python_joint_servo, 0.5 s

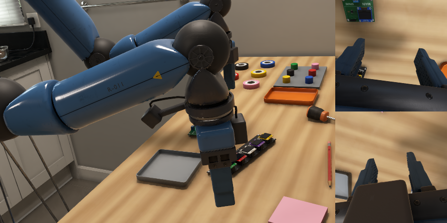R joints -11 34 73 3 -105 -6, 623 -104 96, 3 5 -100, 29 -96 -4, 52. L joints 13 24 90 1 -115 -30, 550 326 96, -1 -1 -100, 28 96 -2, 84. Torso joints 728. Camera 734 -580 433, -33 86 -38, 94 30 -14
right.servo_j([-0.185, 0.588, 1.283, 0.046, -1.833, -0.097])
right.gripper.move(0.052)
left.servo_j([0.235, 0.416, 1.571, 0.011, -2.000, -0.518])
left.gripper.move(0.084)
torso.move(0.728)

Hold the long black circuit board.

right.servo_j([-0.324, 0.588, 1.265, 0.094, -1.761, -0.322])
right.gripper.move(0.035)
left.servo_j([0.185, 0.459, 1.499, 0.039, -1.984, -0.823])
left.gripper.move(0.076)
